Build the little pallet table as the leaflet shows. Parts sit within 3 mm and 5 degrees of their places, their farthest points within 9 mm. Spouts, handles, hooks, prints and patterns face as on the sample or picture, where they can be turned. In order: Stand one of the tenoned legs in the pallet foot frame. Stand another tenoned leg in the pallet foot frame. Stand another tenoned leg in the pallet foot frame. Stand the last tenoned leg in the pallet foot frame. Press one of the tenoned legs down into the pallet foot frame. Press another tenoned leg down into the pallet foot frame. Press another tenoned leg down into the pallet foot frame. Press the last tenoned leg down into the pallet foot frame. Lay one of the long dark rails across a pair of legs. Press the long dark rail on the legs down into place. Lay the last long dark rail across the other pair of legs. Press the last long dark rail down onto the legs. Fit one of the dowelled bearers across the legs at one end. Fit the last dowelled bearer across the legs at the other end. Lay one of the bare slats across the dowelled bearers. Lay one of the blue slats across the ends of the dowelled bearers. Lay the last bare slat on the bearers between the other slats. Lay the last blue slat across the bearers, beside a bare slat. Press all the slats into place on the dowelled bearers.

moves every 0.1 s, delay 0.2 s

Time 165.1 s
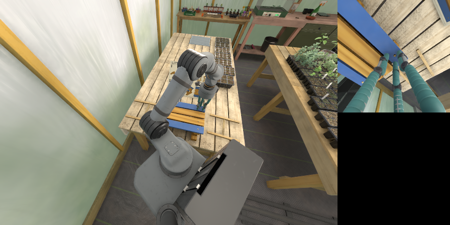C554 R556667376498600500525501597029e519562344

R499518500
hold
R499518500
hold
R499516500
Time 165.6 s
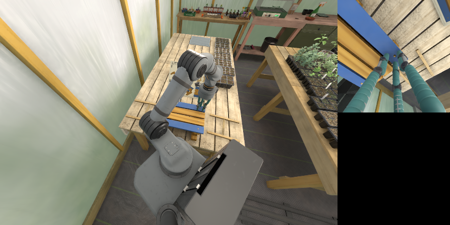C554 R556668377499600500525500597029e519562345

R500503500
R498491500
R487487503
R474490505
R464495509
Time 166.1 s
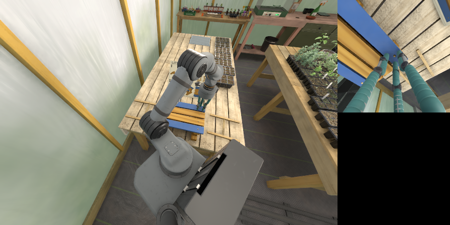C554 R555665376498600500525501597029e516560342

R459497511
R458497512
R457497510
R457498510
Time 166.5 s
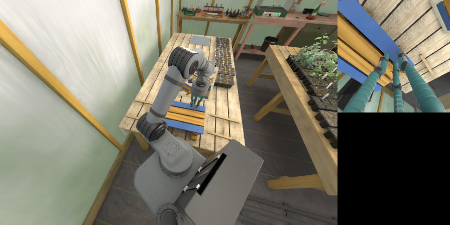C554 R539663380498600500525500597029e506558342

R457499511
R457500512
R457500511
R457500511
